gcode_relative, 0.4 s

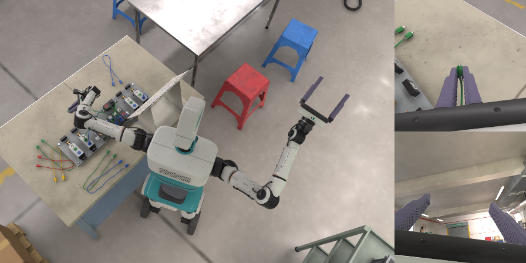R 382 -535 861, 74 -25 63, -13 -96 -23, 128. L 215 792 69, -31 60 -73, 87 50 4, 13. Base. Camera -581 -115 1995, 44 5 -90, 31 -94 10

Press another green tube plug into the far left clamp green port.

T2 G91 G1 X29.3 Y-40.3 Z91.4 A-7.9 B-9.7 C-2.7 S0.1
